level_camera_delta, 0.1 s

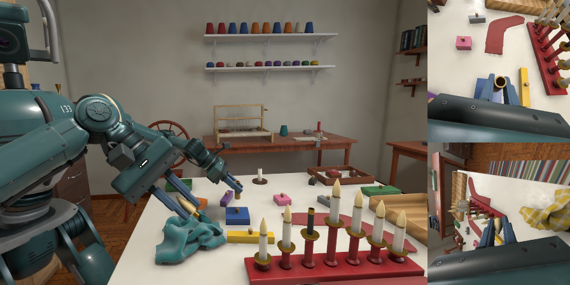R -50 186 357, 67 74 0, -64 58 -50, 17. L 80 316 735, 73 68 -10, -15 2 -99, 19. Base. Camera 1206, -1 20 98, 100 3 0

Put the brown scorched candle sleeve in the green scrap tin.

R500500500500500500497 L500500500500500500496 B500500555
